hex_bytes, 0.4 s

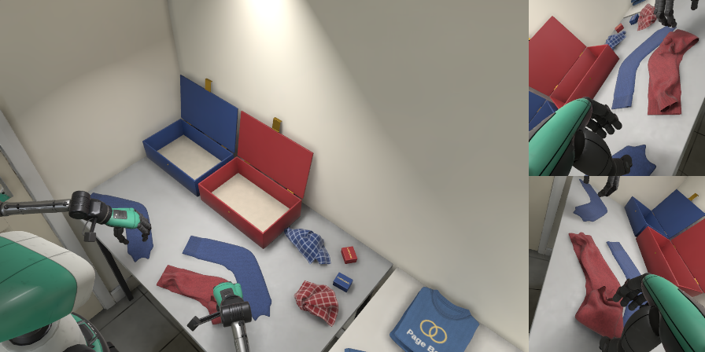R -129 1122 536, -2 100 5, -31 -6 95, 55, tips 15 12 124, 21 81 126, 4 82 125, -12 82 121, -27 84 109. L -423 1081 750, 0 100 1, -96 1 -28, 40, tips 15 -20 124, 21 -75 126, 4 -75 125, -12 -75 122, -28 -77 109. Base. Camera 1205, -1 73 69, 100 1 0

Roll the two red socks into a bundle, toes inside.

7AE81D9076B181A7D06E6800800800800800800800800800800800800800800800800800800800800800950800800800800800800800800800800800800800800800800800800
